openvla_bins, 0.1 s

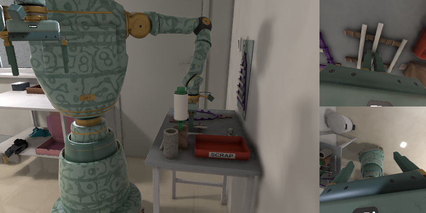R -313 -98 587, 1 95 30, -94 11 -33, 110. L 145 89 1025, 1 96 30, -18 29 -94, 8. Base. Camera 416, -1 -96 -30

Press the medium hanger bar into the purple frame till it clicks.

128 128 128 128 128 128 255 128 122 126 128 128 128 1 128 128 128
